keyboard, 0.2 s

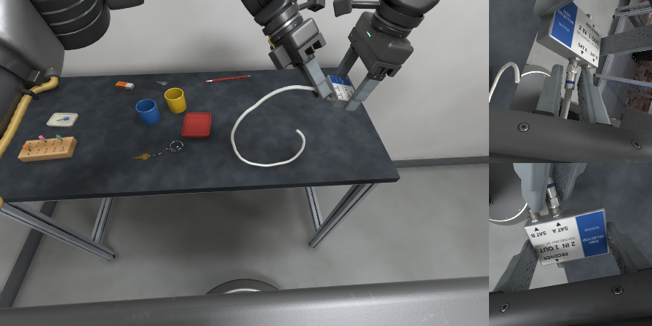R 201 299 381, -21 98 -2, -5 1 100, 74. L 146 292 372, 58 71 -40, 19 -60 -78, 18. Camera 1343, 0 82 57, 100 0 0

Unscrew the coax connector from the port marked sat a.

R> x10 L> a1 i24 e6 j1
